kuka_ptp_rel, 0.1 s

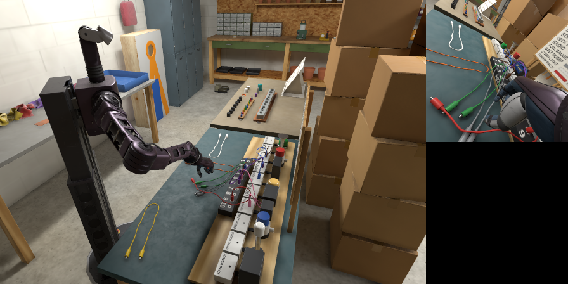R joints 49 76 -80 118 36 -39 57, 430 -259 108, 0 8 -100, 99 17 1, 18, tips 13 18 104, 13 60 106, 5 36 63, -8 34 55, -18 33 50. Torso joints 743. Base. Camera 136 -1191 838, 29 82 -50, 94 -35 -2

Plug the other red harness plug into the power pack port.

PTP_REL {A1 -1.13, A2 0.19, A3 -0.05, A4 -0.89, A5 1.60, A6 4.08, A7 0.81}
